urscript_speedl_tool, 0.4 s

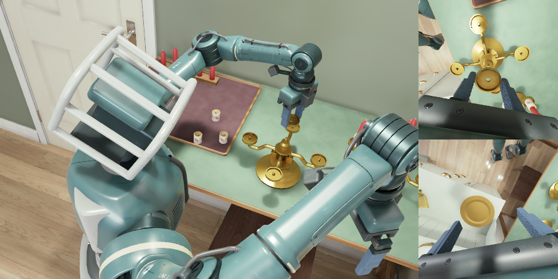R 247 567 356, 0 100 0, -20 0 98, 110. L 275 798 883, 0 100 0, 76 0 65, 49. Base. Camera 1040, 3 71 70, 100 -4 0

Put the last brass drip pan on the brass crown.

speedl(in_tool([0.000, 0.000, 0.000, 0.00, 0.00, 0.00]), a=5) # right
rq_move(0) # right
speedl(in_tool([-0.001, 0.000, 0.088, 0.00, 0.00, 0.00]), a=5) # left
rq_move(153) # left
set_base([0.000, 0.000, 0.000])
